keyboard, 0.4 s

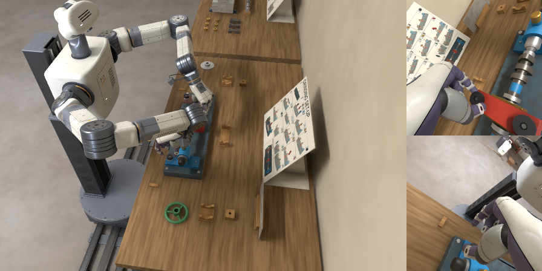R -135 962 791, 0 100 0, -99 0 15, 22, tips 15 21 124, 15 72 125, 6 44 74, -10 40 66, -21 39 60. L -10 994 1055, 0 100 0, -69 0 72, 10, tips 18 -30 125, 15 -64 125, 7 -45 63, -10 -43 56, -22 -42 51. Base. Camera 1145, 0 74 68, 100 0 0

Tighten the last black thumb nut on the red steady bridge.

R> x1 L> d1 s1 e7 x10 thumb -1 0 0 index 0 1 0
